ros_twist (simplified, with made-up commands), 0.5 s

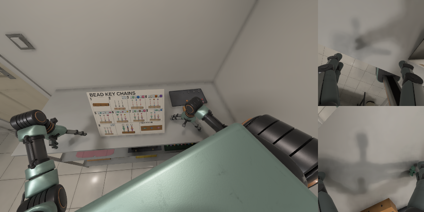R 332 -341 803, 0 0 -100, 82 57 0, 126, tips 0 -102 126, 12 101 130, -12 102 129. L 522 340 876, 0 0 -100, 0 -100 0, 126, tips 0 75 145, 12 -74 147, -12 -74 147. Base. Camera 118 -32 1486, 52 -26 -81, -44 -90 0

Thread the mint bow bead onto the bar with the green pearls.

right_twist: {linear: {x: 0.024, y: 0.015, z: 0.070}, angular: {x: 0.00, y: 0.00, z: -0.02}}
right_gripper: {position: 0.126}
right_thumb: {thumb_x: 0.000, thumb_y: 0.000, thumb_z: 0.000}
right_index: {index_x: 0.000, index_y: 0.000, index_z: 0.000}
right_middle: {middle_x: 0.000, middle_y: 0.000, middle_z: 0.000}
left_twist: {linear: {x: 0.000, y: 0.000, z: 0.000}, angular: {x: 0.00, y: 0.00, z: 0.00}}
left_gripper: {position: 0.126}
left_thumb: {thumb_x: 0.000, thumb_y: 0.000, thumb_z: 0.000}
left_index: {index_x: 0.000, index_y: 0.000, index_z: 0.000}
left_middle: {middle_x: 0.000, middle_y: 0.000, middle_z: 0.000}
cmd_vel: {linear: {x: 0.000, y: 0.000}, angular: {z: 0.000}}
